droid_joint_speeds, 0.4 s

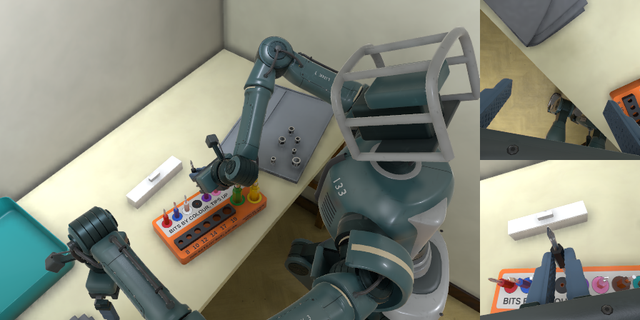R joints 110 7 -113 109 -118 93 127, 484 -36 149, 69 -30 -66, -39 -92 0, 13. L joints 121 55 -108 84 107 -100 43, 490 351 251, 0 0 -100, 26 -97 0, 110. Torso joints 272. Base. Camera 161 638 1060, 19 -63 -76, -96 -29 1

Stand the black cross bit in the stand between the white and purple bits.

[-0.27, -0.43, -0.32, -0.16, -0.37, 0.23, 0.45, 1.00, 0.00, 0.00, 0.00, 0.00, 0.00, 0.00, 0.00, 0.00, 0.000, 0.000, 0.000, 0.000]
